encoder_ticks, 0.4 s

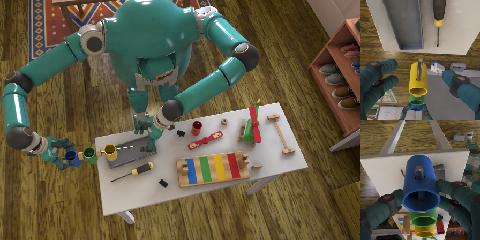R joints 41 77 -8 92 102 -101 -157, 441 -400 215, 2 38 -93, -100 3 -1, 36, tips 0 -27 145, 12 26 146, -12 26 146. L joints 123 37 -100 95 -54 40 68, 440 -123 239, 0 -52 -86, 100 0 0, 56, tips 0 37 145, 12 -36 147, -12 -36 147. Torso joints 467. Base. Camera 853 -122 1238, -42 15 -90, 23 97 6
2513,2927,1960,3089,3204,898,259,36,0,-27,145,12,26,146,-12,26,146,3448,2472,911,3126,1430,2506,2823,56,0,37,145,12,-36,147,-12,-36,147,467,0,0,2048

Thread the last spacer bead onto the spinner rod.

2510,2928,1963,3088,3207,898,259,21,0,8,129,12,1,138,-12,-2,135,3448,2472,911,3127,1430,2506,2823,57,0,38,145,12,-37,147,-12,-37,147,467,0,0,2048
